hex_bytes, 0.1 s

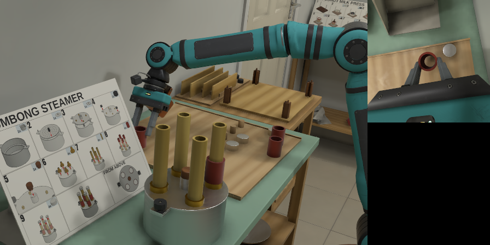R -81 618 1387, -22 88 -41, -88 0 47, 40. Camera 1514, 3 39 92, 100 -7 0

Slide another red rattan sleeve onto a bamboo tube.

8E877973D8077FD7F5B8A
